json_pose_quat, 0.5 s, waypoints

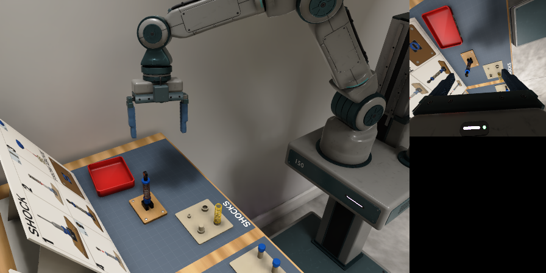R 597 -184 1039, 13 23 -96, -95 29 -6, 110. Base. Camera 942 448 1517, -50 -65 -57, -81 59 4
{"arm": {"position": [0.597, -0.184, 1.039], "rotation": [0.125, -0.593, 0.794, 0.054], "gripper": 0.110}, "base": [0.000, 0.000, 0.000]}

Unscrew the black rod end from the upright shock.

{"arm": {"position": [0.662, -0.133, 1.005], "rotation": [-0.005, -0.694, 0.720, -0.004]}}
